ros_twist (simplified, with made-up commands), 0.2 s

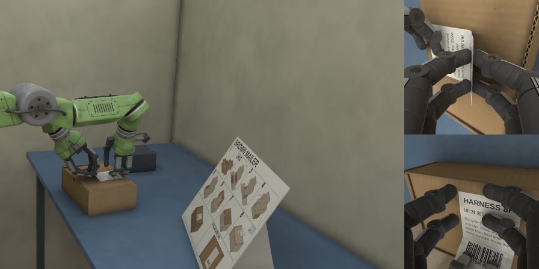R 603 -11 102, 1 45 -89, 0 -89 -45, 25, tips 18 -22 147, 18 19 145, -18 19 145, -18 -22 147. L 515 -19 105, 59 -1 -81, -81 0 -59, 0, tips 18 5 146, 18 -6 146, -18 -6 145, -18 6 146. Base. Camera -22 -1329 603, 57 78 -25, 82 -57 9

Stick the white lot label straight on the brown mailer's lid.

right_twist: {linear: {x: -0.004, y: -0.002, z: -0.013}, angular: {x: 0.00, y: 0.00, z: 0.00}}
right_gripper: {position: 0.034}
right_thumb: {thumb_x: 0.000, thumb_y: 0.000, thumb_z: 0.000}
right_index: {index_x: 0.000, index_y: 0.006, index_z: 0.001}
right_middle: {middle_x: 0.000, middle_y: 0.006, middle_z: 0.006}
right_ring: {ring_x: 0.000, ring_y: 0.000, ring_z: 0.000}
left_twist: {linear: {x: 0.002, y: -0.002, z: 0.001}, angular: {x: 0.00, y: 0.00, z: 0.00}}
left_gripper: {position: 0.000}
left_thumb: {thumb_x: 0.000, thumb_y: 0.045, thumb_z: 0.020}
left_index: {index_x: 0.000, index_y: -0.070, index_z: 0.035}
left_middle: {middle_x: 0.000, middle_y: -0.050, middle_z: 0.020}
left_ring: {ring_x: 0.000, ring_y: 0.040, ring_z: 0.015}
cmd_vel: {linear: {x: 0.000, y: 0.000}, angular: {z: 0.00}}
